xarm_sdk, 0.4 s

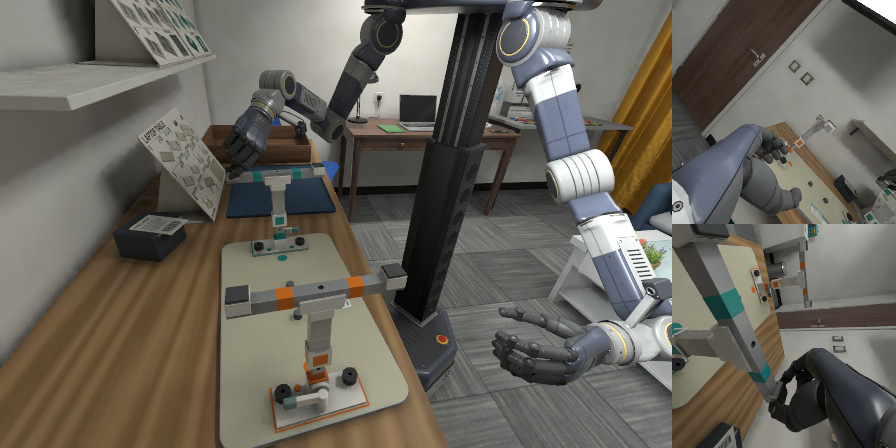R 612 -123 1042, 62 -25 -75, 38 93 0, 12, tips 18 27 124, 18 63 126, 7 45 62, -10 43 56, -22 42 51. L 434 447 933, 33 -94 -7, -94 -33 -6, 51, tips 15 -14 124, 21 -80 126, 4 -80 126, -12 -80 122, -27 -82 109. Base. Camera 866 513 1298, -58 -64 -51, -76 65 5
right.set_servo_cartesian([612.3, -123.0, 1041.6, 179.6, 41.7, 157.7])
right.set_gripper_position(106)
right.move_thumb(18.3, 27.1, 124.3)
right.move_index(18.1, 63.1, 125.6)
right.move_middle(6.8, 45.1, 62.5)
right.move_ring(-10.1, 43.0, 55.9)
right.move_little(-21.8, 41.7, 51.2)
left.set_servo_cartesian([434.0, 446.7, 932.8, -142.1, -84.6, -108.6])
left.set_gripper_position(451)
left.move_thumb(15.3, -13.8, 124.4)
left.move_index(20.9, -79.8, 125.7)
left.move_middle(3.5, -79.8, 125.9)
left.move_ring(-12.1, -80.0, 121.6)
left.move_little(-27.3, -81.8, 109.5)
base.move(0.0, 0.0, 0.0)

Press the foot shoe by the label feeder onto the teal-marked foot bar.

right.set_servo_cartesian([612.2, -123.0, 1040.7, 179.7, 41.6, 157.7])
right.set_gripper_position(143)
right.move_thumb(18.3, 23.7, 124.5)
right.move_index(18.2, 66.3, 125.9)
right.move_middle(6.8, 45.2, 62.4)
right.move_ring(-10.4, 42.5, 56.0)
right.move_little(-21.2, 40.9, 51.4)
left.set_servo_cartesian([434.1, 446.8, 932.7, -142.1, -84.6, -108.6])
left.move_thumb(15.5, -13.5, 124.4)
left.move_index(21.0, -79.6, 125.7)
left.move_middle(3.9, -80.3, 125.8)
left.move_ring(-12.2, -80.5, 121.7)
left.move_little(-27.3, -81.9, 109.4)
base.move(0.1, 0.1, 0.0)
